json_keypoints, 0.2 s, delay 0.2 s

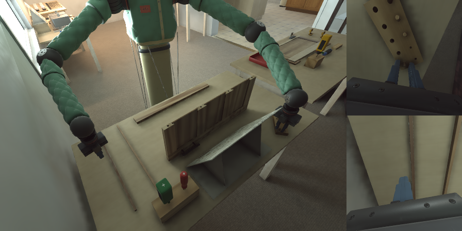R 886 -420 83, 0 0 -100, -49 87 0, 0. L 938 529 37, 0 0 -100, 92 39 0, 22. Base. Camera 1436 -133 782, -71 11 -69, 22 97 -7
{"right": {"points": [886.6, -420.4, 202.9, 891.3, -429.1, 82.9, 881.4, -411.7, 82.9]}, "left": {"points": [937.5, 529.1, 157.2, 956.8, 537.7, 37.3, 918.5, 521.3, 37.2]}, "base": [0.0, 0.0, 0.000]}

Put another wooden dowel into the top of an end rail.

{"right": {"points": [886.6, -420.4, 203.0, 891.2, -429.1, 83.0, 881.3, -411.7, 83.0]}, "left": {"points": [937.9, 528.5, 155.8, 947.2, 532.9, 35.8, 928.9, 525.0, 35.8]}, "base": [-0.2, -0.1, 0.000]}
